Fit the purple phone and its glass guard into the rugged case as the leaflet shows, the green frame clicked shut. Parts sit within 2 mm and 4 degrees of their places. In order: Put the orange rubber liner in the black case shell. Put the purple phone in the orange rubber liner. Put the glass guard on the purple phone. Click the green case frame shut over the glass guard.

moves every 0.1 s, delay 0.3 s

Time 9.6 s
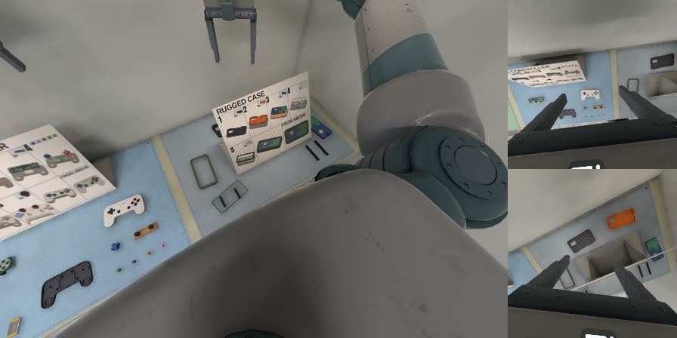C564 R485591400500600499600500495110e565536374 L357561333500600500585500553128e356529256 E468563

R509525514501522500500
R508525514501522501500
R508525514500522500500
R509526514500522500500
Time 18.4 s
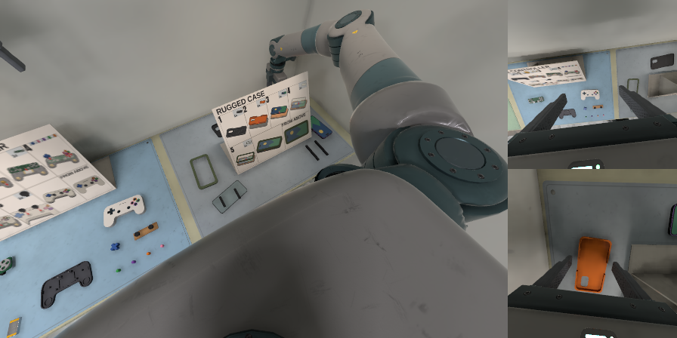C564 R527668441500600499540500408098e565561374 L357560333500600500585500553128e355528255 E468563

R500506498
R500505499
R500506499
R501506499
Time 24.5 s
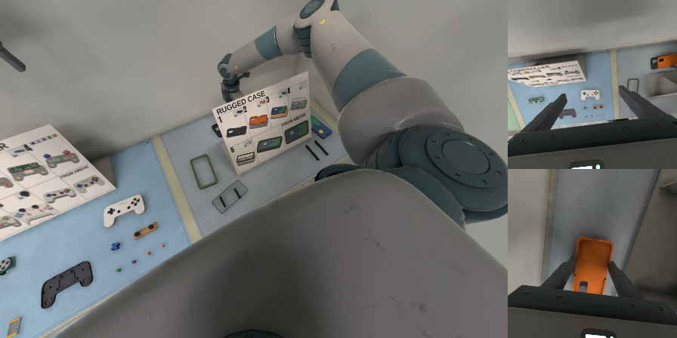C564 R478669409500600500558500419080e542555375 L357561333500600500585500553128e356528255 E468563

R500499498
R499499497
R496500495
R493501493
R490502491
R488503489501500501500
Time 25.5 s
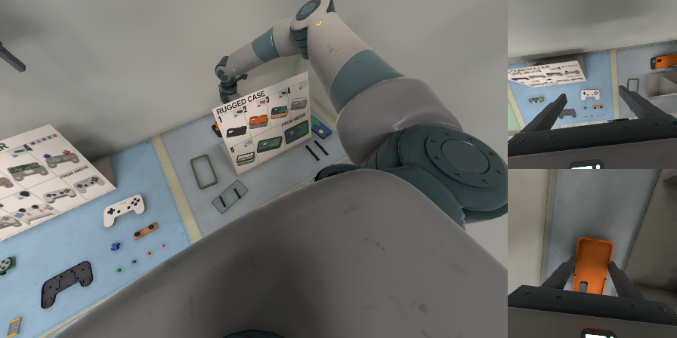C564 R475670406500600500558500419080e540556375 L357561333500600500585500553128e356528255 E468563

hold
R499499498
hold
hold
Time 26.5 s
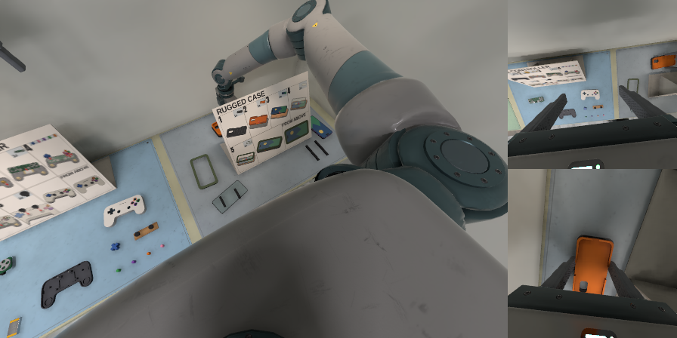C564 R472671404499600500558501419080e538557375 L357561333500600500585500553128e356528255 E468563

hold
hold
hold
hold
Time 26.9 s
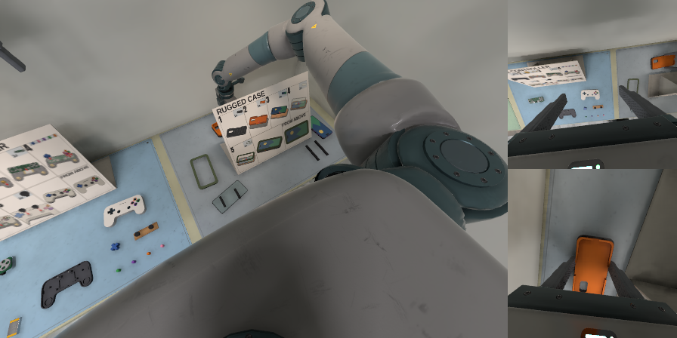C564 R472672404499600500558501419080e538557375 L357561333500600500585500553128e356528255 E468563

R501499500
R502499500
R502500499
hold
R501501498
R501501499
R501502499
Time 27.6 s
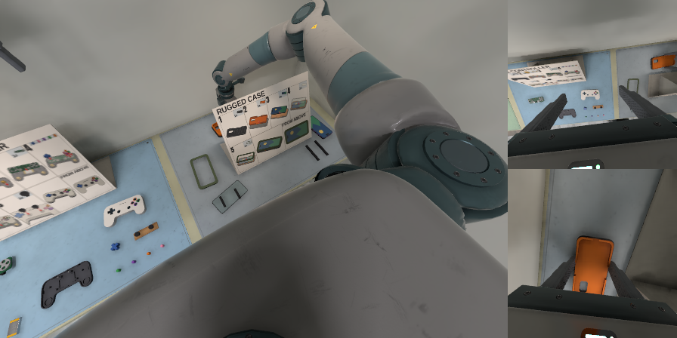C564 R472672404499600500558501419080e538557375 L357561333500600500585500553128e356528255 E468563

R501502499
R501502499
R501502499
R501499499
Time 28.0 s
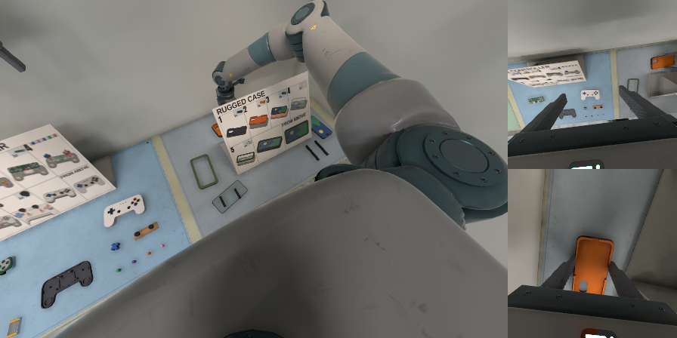C564 R472673404500600500558500419080e538558375 L357561333500600500585500553128e356528255 E468563

hold
hold
hold
hold
hold
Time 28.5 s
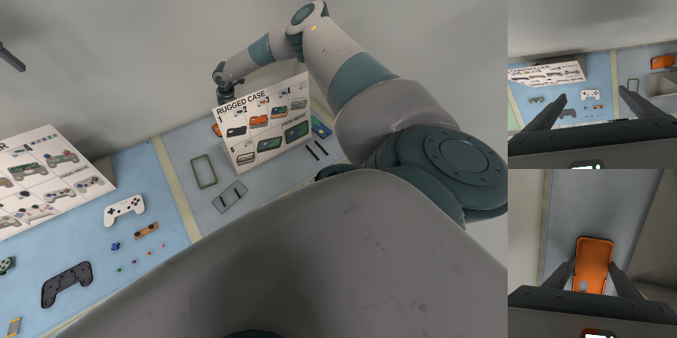C564 R472673404499600500558500419080e538558375 L357561333500600500585500553128e356528255 E468563

hold
hold
R500499499
hold
R500500499
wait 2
R500500499
R501501499
hold
R501501499
hold
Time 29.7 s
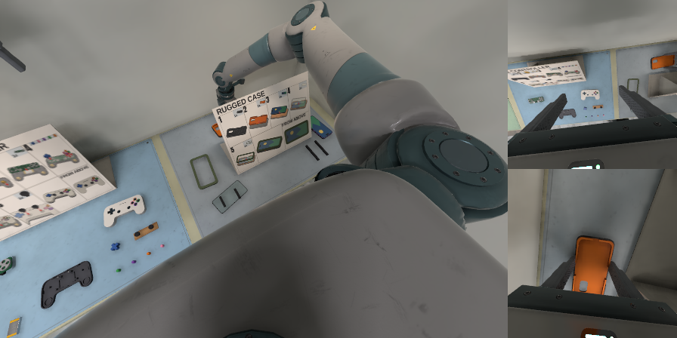C564 R472673404499600500558500419080e538558375 L357561333500600500585500553128e356528255 E468563

R500501499
R500502499
hold
R501499499
hold
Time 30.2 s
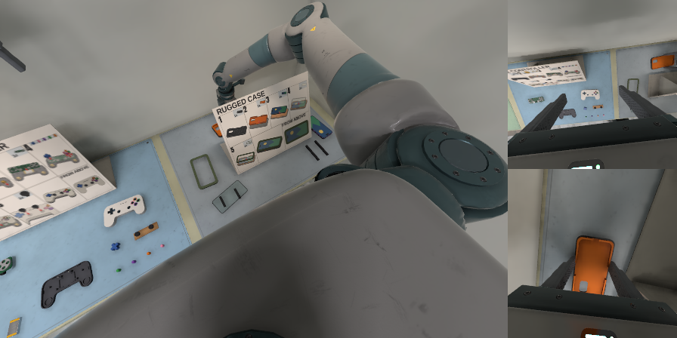C564 R472674404499600500558500419080e537559375 L357561333500600500585500553128e356528255 E468563

hold
hold
hold
hold
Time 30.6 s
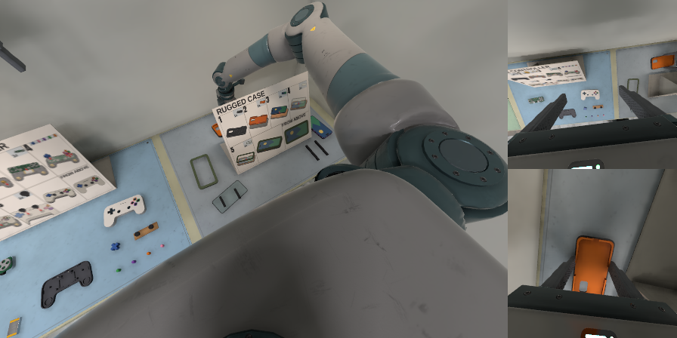C564 R472674404500600500558500419080e537559375 L357561333500600500585500553128e356528255 E468563

hold
R500501499
R500503499
R500505499
R500506499
hold
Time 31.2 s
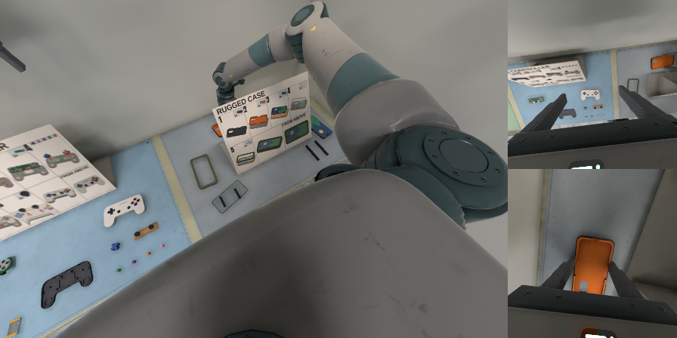C564 R472674404500600500558500419080e538558375 L357561333500600500585500553128e356528255 E468563

hold
hold
hold
hold
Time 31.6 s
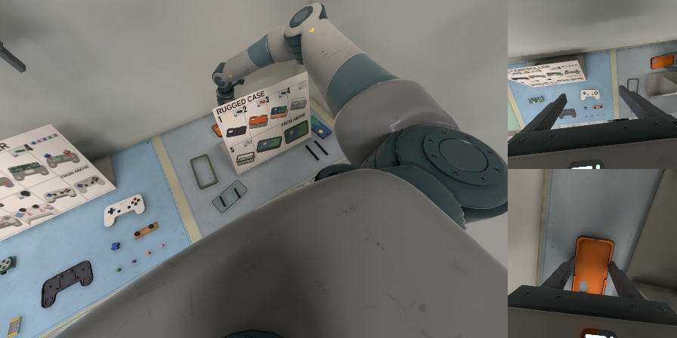C564 R472674405500600500558500419080e537559375 L357561333500600500585500553128e355528256 E468563

hold
R501505499
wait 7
R501502499
R500504499
hold
R501503500
hold
hold
R501502500
R501501499500500500518
hold
R501501499
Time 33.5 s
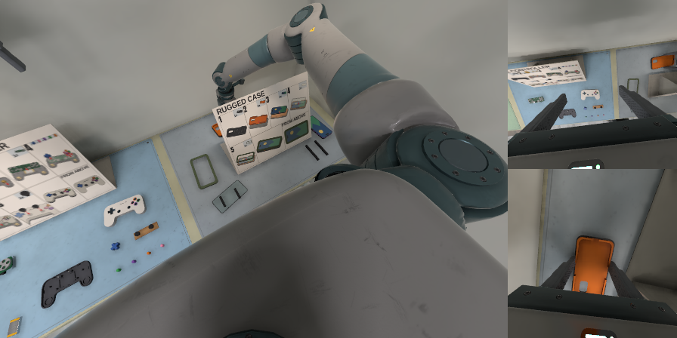C564 R472674405500600500558500419080e537559375 L357560333500600500585500553128e356528256 E468563

hold
hold
hold
R501498499
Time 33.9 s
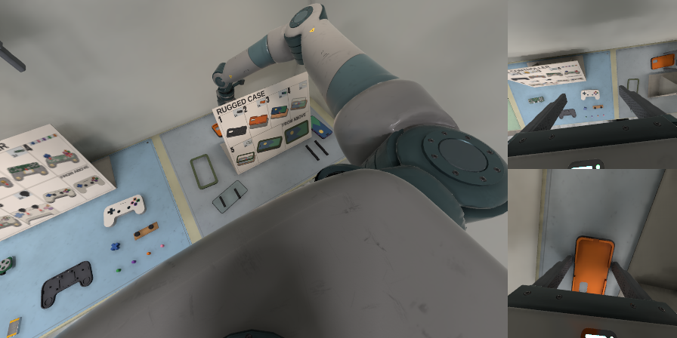C564 R472674404500600500558500419098e537559374 L357561333500600500585500553128e356528255 E468563

R500495500
R500491500
R500481500
R501472499
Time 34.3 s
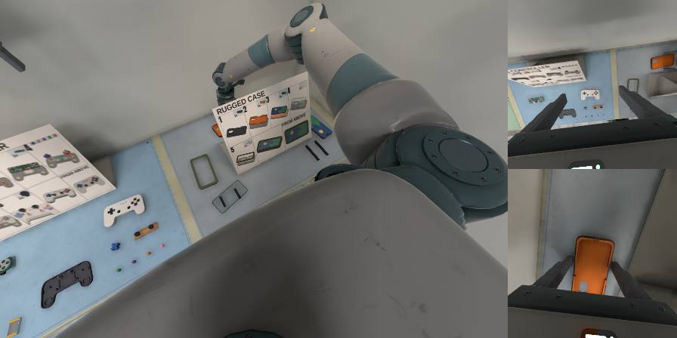C564 R472674404500600500558500419098e537559375 L357560333500600500585500553128e356528255 E468563

R500462498
R499457497
R499458497
R499464497
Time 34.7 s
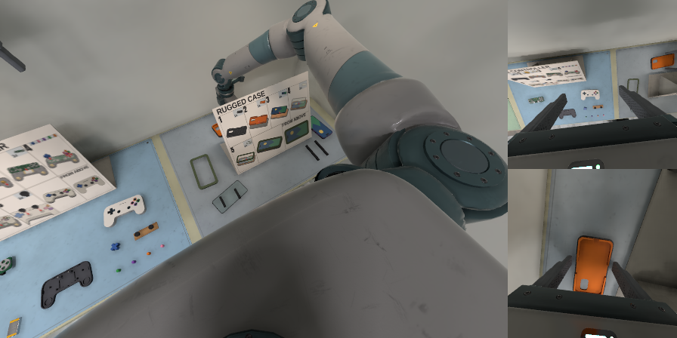C564 R472671404500600500558500419098e539556375 L357561333500600500585500553128e356528255 E468563

R500473497
R500482498
hold
hold
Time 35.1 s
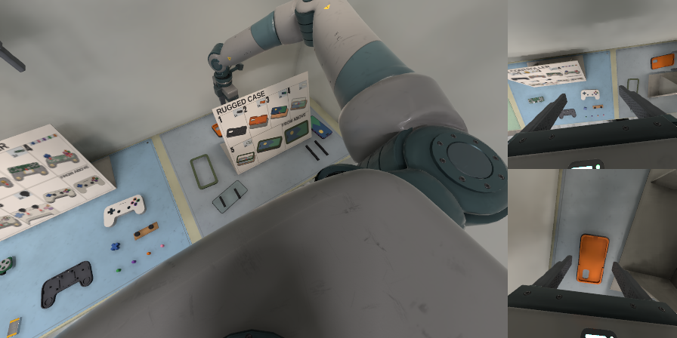C564 R471656404500600500558500419098e542548376 L357560333500600500585500553128e356528255 E468563

R500498499500500501500
hold
hold
hold
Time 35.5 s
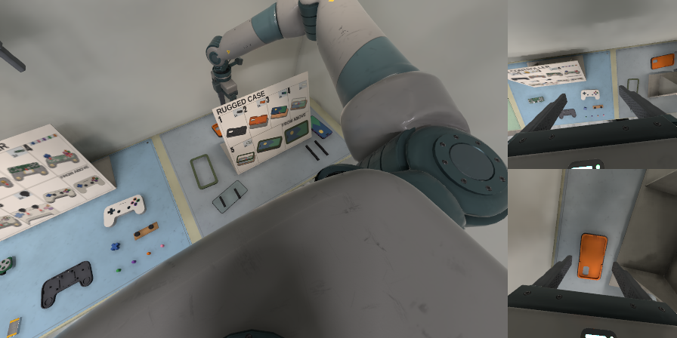C564 R471652404500600500558500419098e542545376 L357561333500600500585500553128e356528255 E468563

B499504500
B498517500
B495532500
B494542500
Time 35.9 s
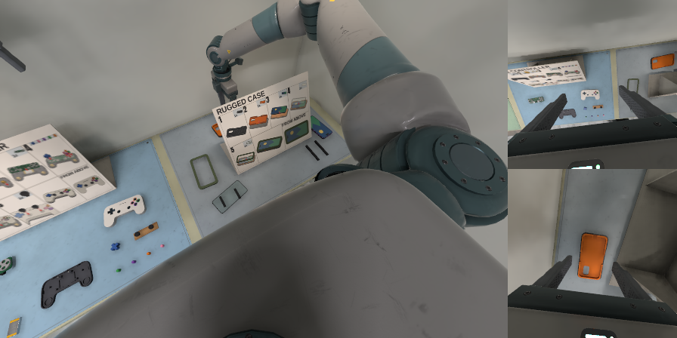C564 R471652404499600500558501419098e543545376 L357561333500600500585500553128e356528255 E468563

R496496495 B494542501
B495532501
B497515501
hold
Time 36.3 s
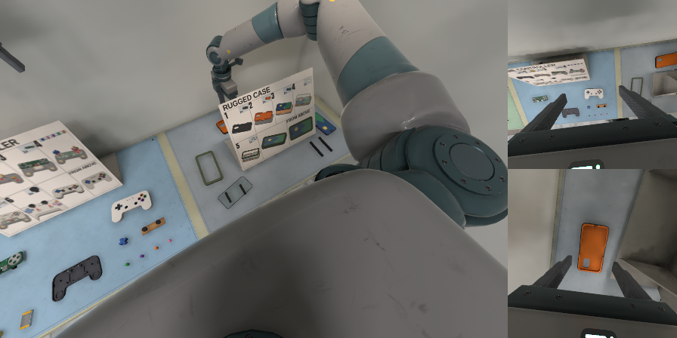C564 R470652403499600500558501419098e541545374 L356560332500600499585501553128e354528254 E468563

hold
hold
hold
hold
